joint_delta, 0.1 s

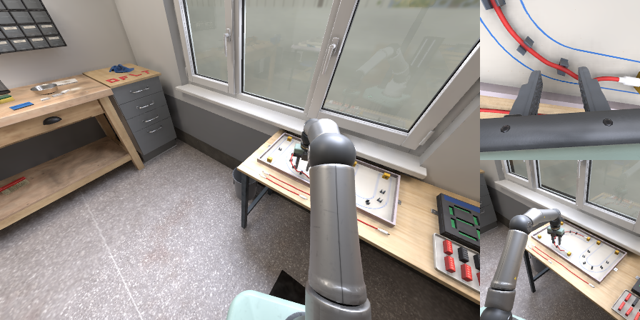R joints -8 51 -13 67 9 66 3, 684 9 52, -4 -3 -100, -12 -99 4, 40. Torso joints 350. Base. Camera 13 170 658, 72 17 -67, 23 -97 0

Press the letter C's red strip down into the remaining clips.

R477510461484548501699500 B500500500
